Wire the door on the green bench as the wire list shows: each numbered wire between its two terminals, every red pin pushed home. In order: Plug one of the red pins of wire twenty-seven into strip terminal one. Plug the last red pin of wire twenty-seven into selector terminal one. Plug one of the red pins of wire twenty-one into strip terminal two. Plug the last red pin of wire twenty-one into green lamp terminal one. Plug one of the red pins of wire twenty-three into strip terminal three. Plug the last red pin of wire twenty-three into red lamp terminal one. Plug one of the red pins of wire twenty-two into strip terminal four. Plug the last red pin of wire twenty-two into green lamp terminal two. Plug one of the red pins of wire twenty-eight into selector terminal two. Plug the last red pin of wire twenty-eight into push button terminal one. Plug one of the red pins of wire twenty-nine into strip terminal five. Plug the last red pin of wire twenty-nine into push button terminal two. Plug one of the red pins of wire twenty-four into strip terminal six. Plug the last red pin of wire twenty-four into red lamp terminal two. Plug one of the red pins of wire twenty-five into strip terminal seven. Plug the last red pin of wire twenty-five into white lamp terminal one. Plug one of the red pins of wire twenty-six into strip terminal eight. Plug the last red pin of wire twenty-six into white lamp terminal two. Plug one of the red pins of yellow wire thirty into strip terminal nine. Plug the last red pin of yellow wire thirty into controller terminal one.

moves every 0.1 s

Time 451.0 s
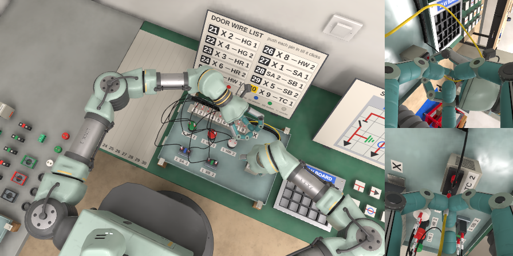C574 R551769292494599514438507422000t500491632i506503631m492505632e597695230 L549747311566553447570431518016t500516633i514492633m486492632e440707329

R499512499t499515488i482490482m520485479 L489491507i501499500
R499515499t499517486i480489479m522484475 L479484514t500503500i503498500m497498500
R499513499 L464477517499496502500t500512500i510494500m490494500
Ri480488478m523487477 L453475514499491505500t500512500i511494500m489494500
Ri480488479 L449478506498486509500t500509500
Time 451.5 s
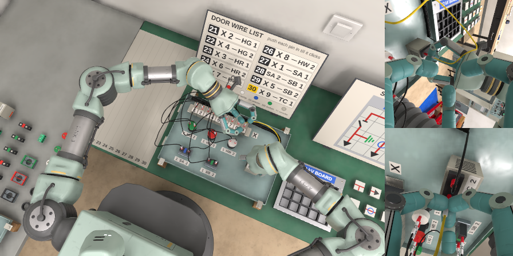C574 R551771292494599515438508422001t500491631i506503630m492504631e597695230 L538741316567554450570432522035t500527633i522488633m478487632e430702332

L450483496497483511500e449460506
L453487488497481512500e453453500
L455488485497480512500e458448495
L455490485497480512500e465446490
L456489486496480512500
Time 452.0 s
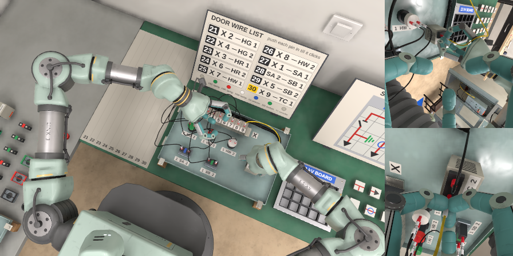C574 R551771292494599515438508422001t500491631i506503630m492505631e597696230 L517735313569564468571446544044t500530633i526485633m474485632e408681332

L456489487496480512500
L456490486496480513500
L456490486497480513500
L456490486497480513500e485443469
L456490485497480513500e483454470
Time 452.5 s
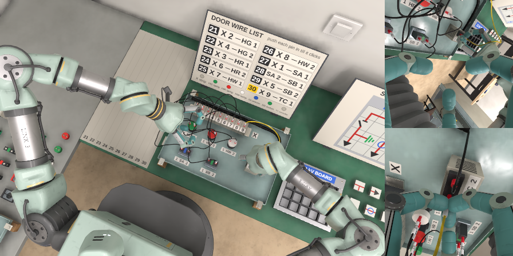C574 R551771292494599515438508422001t500491631i506503630m492505631e597696230 L498731307564576485563461568044t500530633i526485633m474485632e398653321

L457490485497480512500e479469475
L461491487497482511500e477481481
L467492490497485510500e479490487
L479495494498490507500e487496493
hold
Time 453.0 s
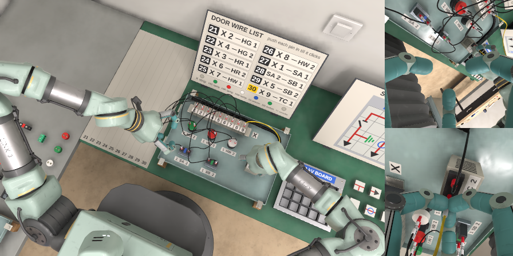C574 R551771292494599515438508422001t500491631i506503630m492505631e597696230 L481728303554584496548473583044t500530633i526485633m474485632e389644312

hold
hold
hold
hold
L501499499
L502500500
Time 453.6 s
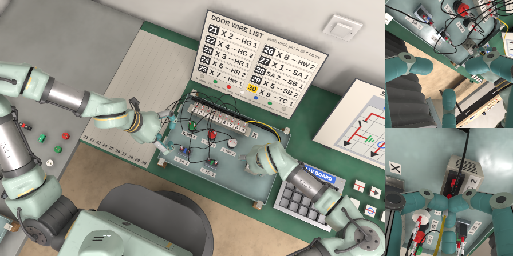C574 R551771292494599515438508422001t500491631i506503630m492505631e597696230 L481728303553585497548473584044t500530633i526485633m474485632e389644312

hold
L501500500
hold
hold
R499504498t500509494i489493491m513492490 L499499500498493501500t500504503i507496507m493496507e501501501
R499499498t500501500i499500500m501500500 L499498501496486503500t500510510i512493513m488493513e502502502
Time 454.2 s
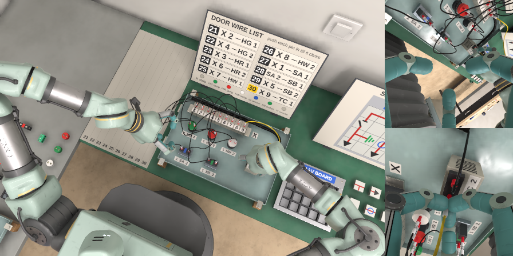C574 R551771292494599515438508422001t500491631i506503630m492504631e597696230 L481728303553585497546474585047t500531634i527485635m473484634e389644312

R499498498t500499500i501501500m499501500 L498498501494480505500t500521513i519489512m481489512e504503504
Rt500497500i502502500m498501500 L498497501493479505500t500526509i522487507m478487507e505504504
R499498498t500496500i504502500m497501500 L498497500494479505500t500525503i521488502m480488502
R499495498t500500499i501500500m500499500 L498497499494479505500t500516500
R499485498t500492500i508504501m493504500 L498497499494479505500t500509500m493496500
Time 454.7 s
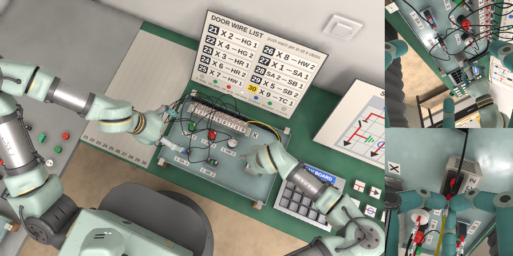C574 R551771292494599513438507422007t500488631i508505630m490506632e597695230 L481728304546589504519485597114t500565647i557468647m444467647e392643312

R500473498t500483503i516509502m486508501 L498497500494479504500
R500464498t500480505i522513508m479512507 L498498501494479505500t500501500
R500461498t500480512i524514516m478512514 L498498502494480505500
R500465497t500481513i518511513m482510513 L498498501493480505500
R500471497t500487509i511506507m489506507 L498497501494479505500
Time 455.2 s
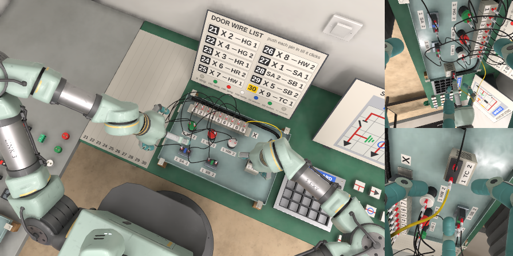C574 R551757291494599514438507422066t500460643i536521645m464521644e597688228 L480727305537593509488495599120t500568647i559466647m441466647e397639311

R500477497 L498497501494479505500
R500479497 L498497501494479505500
R500480497e499486497 L498498501494479504500
R500480497t500499499e499487497 L498498501494479504500
R499480497t500499500 L497498502494480505500
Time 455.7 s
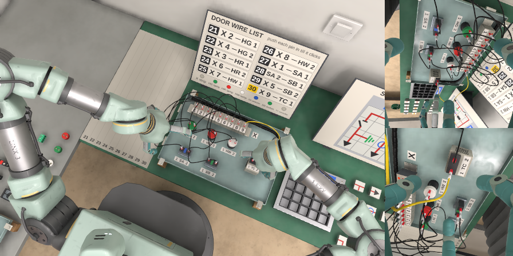C574 R552748290494599514438507422077t500454647i540523646m460523646e597682226 L479726305527596510457503590120t500568647i559466647m441466647e402637309

R499481497 L497498502493480505500
R500480497 L498498502493480505500e512496498
R500481497 L498498501494479505500
R500480497 L498497501494479505500
R500480497 L497497501494480505500
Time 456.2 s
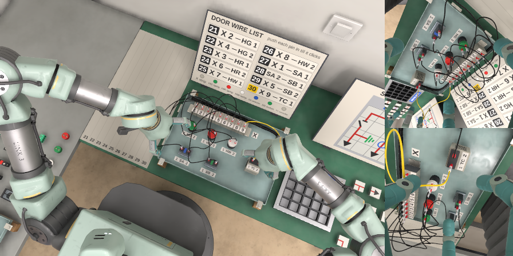C574 R552739289494599514438507422077t500453647i540523646m460523646e597678224 L478726306516598507430506572120t500568647i559466647m441466647e407634308

R500480497 L498498501496487503500
R500480497
R502481496 L499499500500499500500
R504481495 L499499499
R508481492
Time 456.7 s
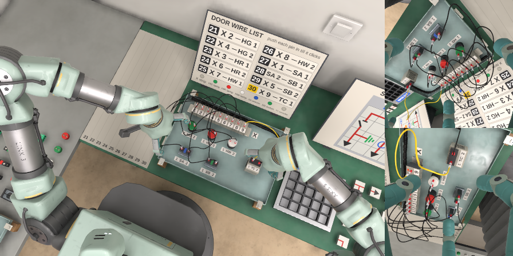C574 R553731288494599514438507422077t500453647i540523646m460523646e596674222 L478726307513599505422507563120t500568647i559466647m441466647e408634308

R514481490
R524481485
R533481482
R534483481
R529487484
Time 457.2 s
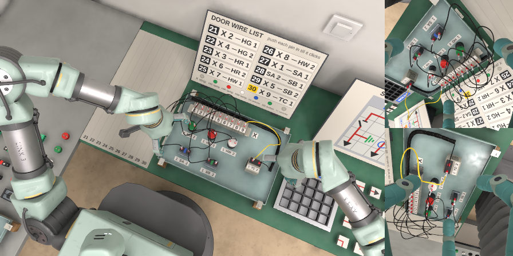C574 R564723282494599514438507422077t500453647i540523646m459523646e598673210 L478726307513599505422507563120t500568647i559466647m441466647e408634308

R517492490
L498499500
hold
hold
hold
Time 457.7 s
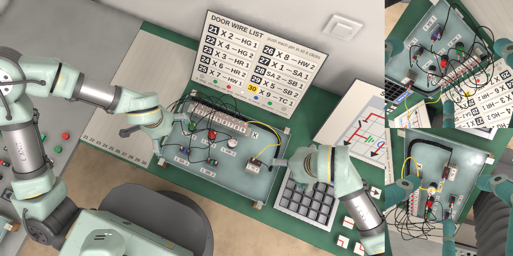C574 R569722279494599514438507422077t500453647i540523646m459523646e599673207 L478726307513599505422507563120t500568647i559466647m441466647e408634308

hold
hold
L498499499
L497499499
hold
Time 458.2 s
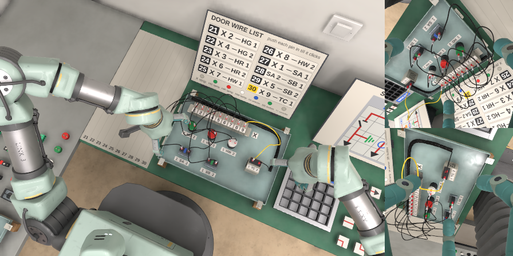C574 R569722279494599514438507422077t500453647i540523646m459523646e599673207 L478726307513599505423507563120t500568647i559466647m441466647e408634308

hold
hold
hold
hold
hold
